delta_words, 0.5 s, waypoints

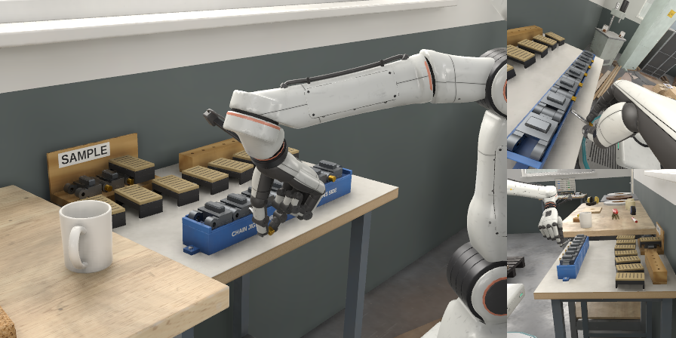R 41 486 1125, -19 97 16, 72 3 69, 0, tips 22 51 175, 23 81 177, 9 64 89, -14 61 80, -31 59 72. Base. Camera 538, 1 32 95, 100 -2 0

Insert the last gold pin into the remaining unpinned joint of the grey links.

R left 8 up 9 near 8 tipnear 14 ccw 3 tipright 12 close 1t500506498i501494498m500500500r500500500l501500500
